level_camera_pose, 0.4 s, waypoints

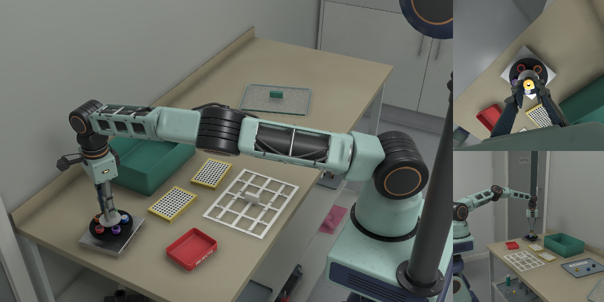R -335 936 1050, 0 100 1, -56 -1 83, 24. Base. Camera 1035, -1 59 81, 100 3 0
R416734512500600501444499583024 B500500500

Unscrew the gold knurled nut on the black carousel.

R416734512500600501428499569018
